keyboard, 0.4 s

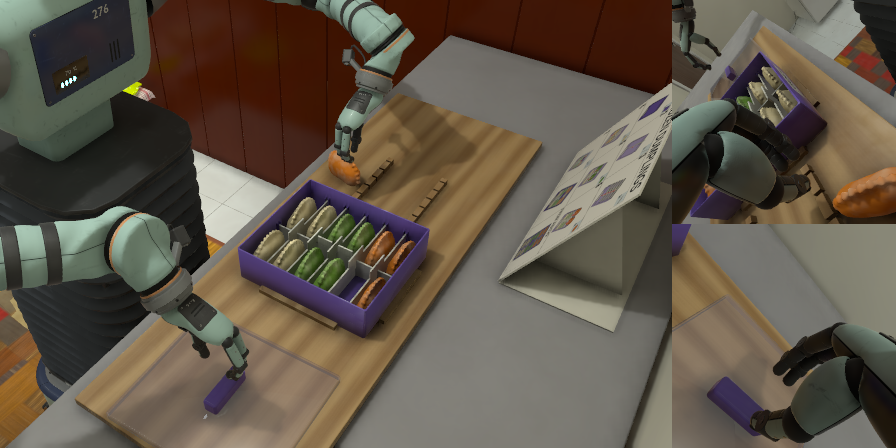R -146 740 528, 0 100 0, 86 0 -51, 36, tips 13 15 104, 18 64 105, 4 63 105. L 33 736 977, 1 100 -1, 52 0 85, 14, tips 13 -26 104, 18 -53 106, 3 -53 105. Base. Camera 842, 1 68 73, 100 -1 0

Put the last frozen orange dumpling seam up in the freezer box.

L> a8 f3 w31 e16
